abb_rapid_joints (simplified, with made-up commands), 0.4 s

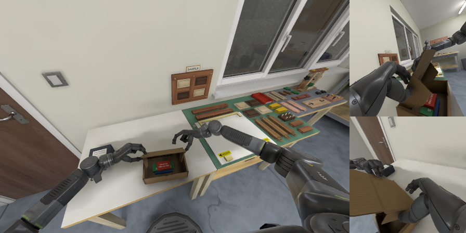R joints 45 45 -63 87 113 -45 -7, 437 -95 146, -42 61 -67, 83 56 -1, 64, tips 15 6 125, 24 85 125, 6 86 125, -10 40 66, -21 39 60. L joints 16 44 -38 92 140 -42 -74, 406 102 158, 1 -80 -60, -55 50 -67, 13, tips 14 -33 122, 24 -63 125, 6 -59 124, -10 -41 62, -21 -40 56. Torso joints 390. Base. Camera 73 -13 709, 73 -11 -67, -15 -99 0
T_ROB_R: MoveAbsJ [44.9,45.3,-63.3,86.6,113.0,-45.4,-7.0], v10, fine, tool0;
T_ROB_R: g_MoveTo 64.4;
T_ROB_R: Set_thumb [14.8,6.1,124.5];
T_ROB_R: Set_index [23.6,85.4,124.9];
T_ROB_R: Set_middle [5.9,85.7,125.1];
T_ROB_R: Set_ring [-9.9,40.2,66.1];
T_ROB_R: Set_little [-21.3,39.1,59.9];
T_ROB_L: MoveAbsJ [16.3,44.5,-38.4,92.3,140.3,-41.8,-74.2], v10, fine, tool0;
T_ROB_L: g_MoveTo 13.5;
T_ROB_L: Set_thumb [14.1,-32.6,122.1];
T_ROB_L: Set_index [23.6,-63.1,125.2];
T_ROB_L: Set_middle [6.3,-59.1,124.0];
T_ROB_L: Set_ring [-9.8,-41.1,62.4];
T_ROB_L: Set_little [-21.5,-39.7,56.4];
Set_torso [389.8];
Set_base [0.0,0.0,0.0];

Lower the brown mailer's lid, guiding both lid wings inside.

T_ROB_R: MoveAbsJ [41.0,45.4,-63.3,87.1,112.8,-42.9,-9.7], v80, fine, tool0;
T_ROB_R: g_MoveTo 47.6;
T_ROB_R: Set_thumb [17.0,12.3,124.7];
T_ROB_R: Set_index [23.6,85.6,124.9];
T_ROB_R: Set_middle [5.9,85.9,125.1];
T_ROB_R: Set_ring [-9.9,40.1,66.0];
T_ROB_R: Set_little [-21.1,39.1,60.0];
T_ROB_L: MoveAbsJ [12.6,42.9,-38.4,89.9,141.6,-43.1,-80.1], v100, fine, tool0;
T_ROB_L: g_MoveTo 14.0;
T_ROB_L: Set_thumb [14.8,-29.1,123.6];
T_ROB_L: Set_index [22.6,-58.9,124.2];
T_ROB_L: Set_middle [6.3,-58.6,125.0];
T_ROB_L: Set_ring [-9.8,-41.5,59.2];
T_ROB_L: Set_little [-21.1,-40.8,54.0];
Set_base [0.2,0.2,0.0];
